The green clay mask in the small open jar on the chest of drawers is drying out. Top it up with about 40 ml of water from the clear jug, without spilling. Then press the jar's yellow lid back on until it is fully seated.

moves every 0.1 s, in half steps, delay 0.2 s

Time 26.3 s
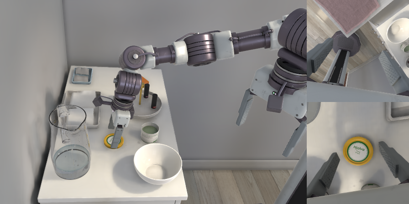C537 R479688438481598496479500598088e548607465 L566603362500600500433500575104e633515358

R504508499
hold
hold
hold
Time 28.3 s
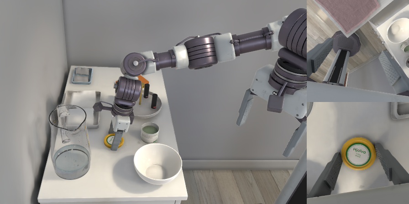C537 R480692438481598496480500598072e548608464 L566603362500600500433500575104e633516358

R514466502
R527454504
R548444511
R561438515498500502500e512494567
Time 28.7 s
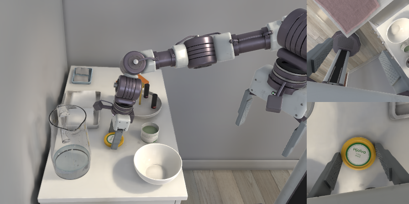C537 R480688439481598496480500598072e549608468 L566603362500600500433500575104e633515358

R574440519e508468584
R584452522500500498500e507446588
R595472524e510444583
R597488524e515452575
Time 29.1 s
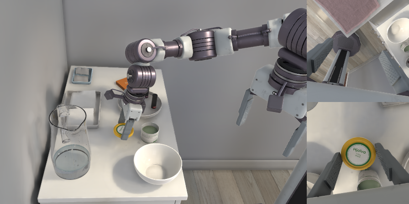C537 R491678441478598496480499598072e551603484 L566603362500600500433500574104e633515358

R586498522e514462556
R569502516e512470543
R544508510e507480523
R525512506e503492510
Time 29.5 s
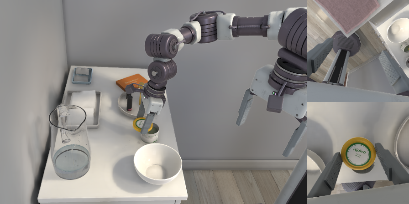C537 R508676446480598496480499598072e554595497 L566603362500600500433500575104e633516358

R510508502e500498500
hold
hold
hold
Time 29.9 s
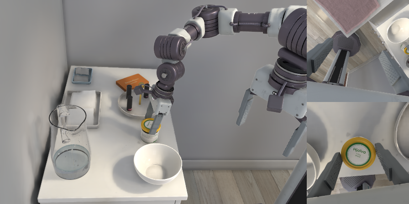C537 R512678447480598496480500598072e555594499 L566603362500600500433500575104e633516358

hold
hold
R502498500
R500500500
